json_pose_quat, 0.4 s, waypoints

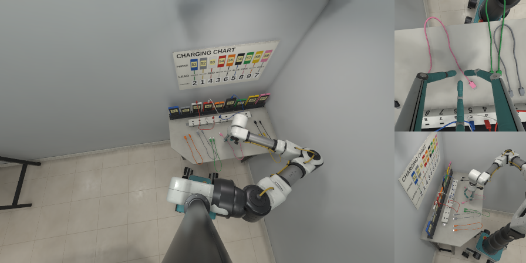R 417 -153 52, 1 1 -100, 25 97 1, 24, tips 0 -18 199, 16 9 199, -16 9 199. Base. Camera 36 2 1081, 35 8 -93, 20 -98 0
{"arm": {"position": [0.417, -0.153, 0.052], "rotation": [0.004, 0.128, 0.992, 0.005], "gripper": 0.024, "thumb": [0.000, -0.018, 0.199], "index": [0.016, 0.009, 0.199], "middle": [-0.016, 0.009, 0.199]}, "base": [0.000, 0.000, 0.000]}

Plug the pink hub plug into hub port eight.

{"arm": {"position": [0.446, -0.109, 0.058], "rotation": [0.053, -0.131, 0.989, 0.049], "thumb": [0.000, -0.019, 0.199]}}
